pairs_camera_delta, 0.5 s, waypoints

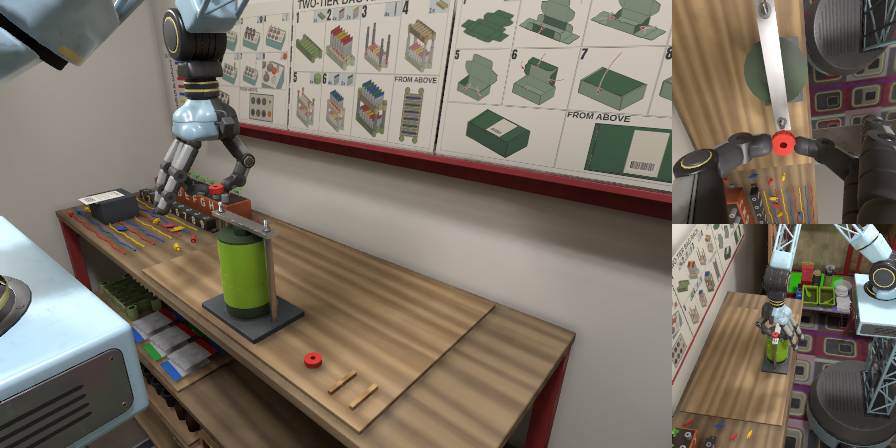R -234 -63 823, 2 92 38, -81 23 -53, 23, tips 0 -25 158, 30 107 171, 0 21 160, -30 97 175. Base. Camera 1275, -2 -93 -38

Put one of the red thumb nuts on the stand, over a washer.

position x=+6 y=+9 z=+0 rotation rx=-0.1 ry=+0.1 rz=+0.1 grip=-15 thumb thumb_x=+0 thumb_y=+3 thumb_z=-1 index index_x=+0 index_y=-7 index_z=+3 middle middle_x=+0 middle_y=-7 middle_z=-3 ring ring_x=+0 ring_y=-3 ring_z=+1 | base forward=+0 left=+0 turn_left=-0.1
